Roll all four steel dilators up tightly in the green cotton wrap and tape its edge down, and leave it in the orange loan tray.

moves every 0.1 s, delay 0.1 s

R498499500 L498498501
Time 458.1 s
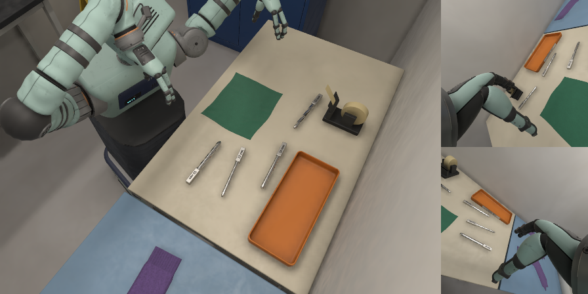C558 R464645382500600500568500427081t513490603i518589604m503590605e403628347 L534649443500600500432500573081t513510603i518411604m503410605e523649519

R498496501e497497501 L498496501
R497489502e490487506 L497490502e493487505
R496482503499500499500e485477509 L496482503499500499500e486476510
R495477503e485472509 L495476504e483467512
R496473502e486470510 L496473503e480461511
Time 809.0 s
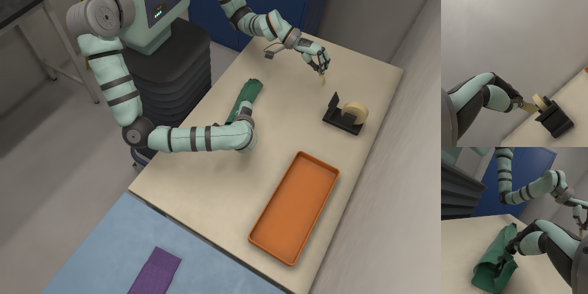C558 R518710414489586550539458582000t511549600i517534602m503539605e444684377 L578677430552579469432561540000t512465604i517456606m503460604e519694515

R507498496 B491500500
R505499497 L500499501 B493500500
R503499499
R501498500
hold
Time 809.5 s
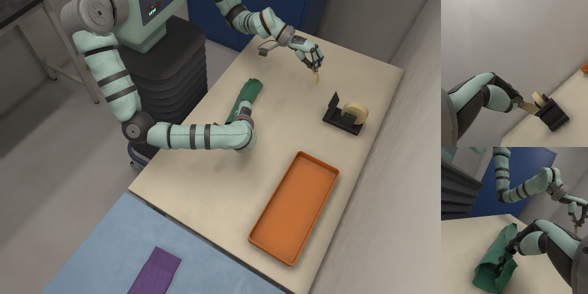C558 R517710414489586550539458582000t511549600i517534602m503539605e444682379 L574677432552579469432561540000t512465604i517456606m503460604e515694517

hold
hold
hold
hold
hold
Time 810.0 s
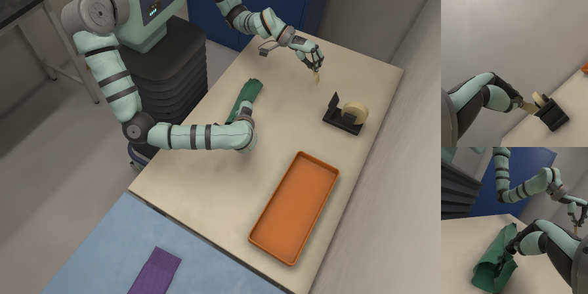C558 R518710414489586549539458582000t511549600i517534602m503539605e444682379 L574677432552579469432561541000t512465604i517456606m503460604e515694517

hold
Le504498502
Le521489511
L499498500e538476521
Le545467522
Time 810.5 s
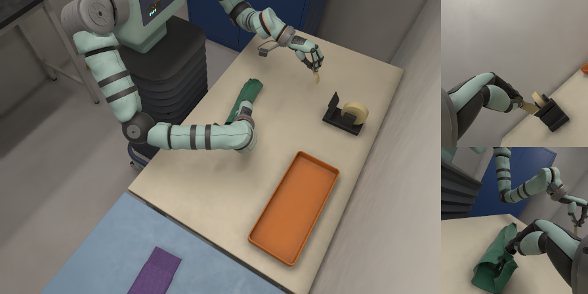C558 R517710414489586549539458582000t511549600i517534602m503539605e444682379 L574677432552579469432561540000t512465604i517456606m503460604e519692520

Le544461519
Le541458515
L499498501e537454511
Le532451506
Le528449501
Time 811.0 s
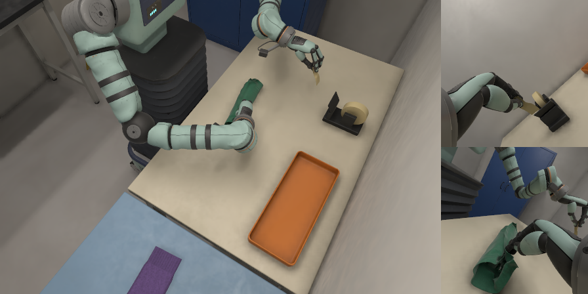C558 R518710414489586549539458582000t511549600i517534602m503539605e444682379 L574678432553579468432562540000t512465604i517456606m503460604e544666530

Le521454498
hold
L499498501
hold
hold
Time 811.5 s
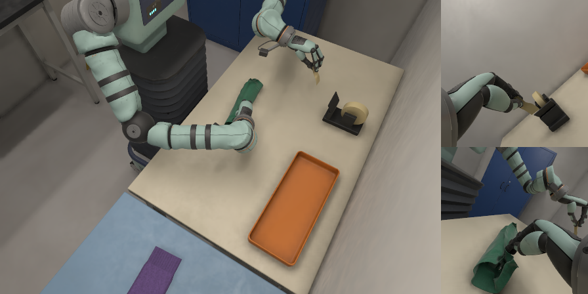C558 R518710414489586549539458582000t511549600i517534602m503539605e444682379 L574677432552579469432561540000t512465604i517457606m503460604e550654530

hold
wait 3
L485503500499499498500e498507495
L471507500498498496500
L460511499497498495500
L453513498496498494500
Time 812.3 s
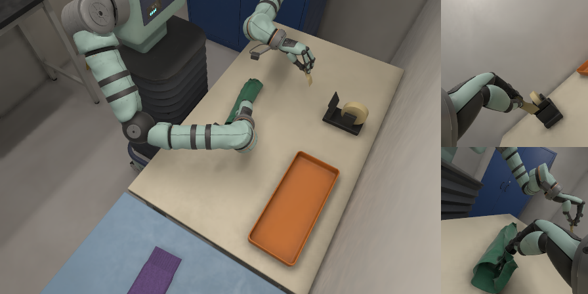C558 R518710414489586549539458582000t511549600i517534602m503539605e444682379 L564681432557576468434565537000t512465604i517456606m503460604e546662527

L450514498496497493500e477537483
L450514499496497493500e474535481
L450514499496497493500e470534482
L450515499497497493500e467533483
L451515498497497493500e466530483
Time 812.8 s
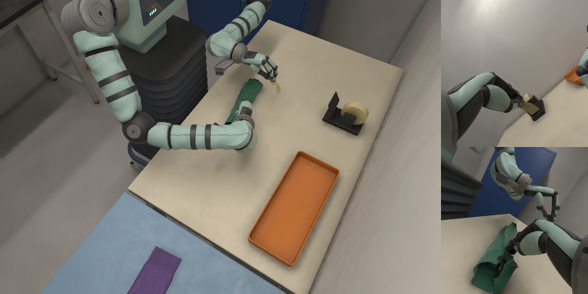C558 R518710414489586549539458582000t511549600i517534602m503539605e444682379 L537689430568565466442576529000t512465604i517456606m503460604e531682517

Ri496479485 L453514498497498493500e466526485
L461511499497498495500e471519488
L472507500498498496500
L485503501
hold
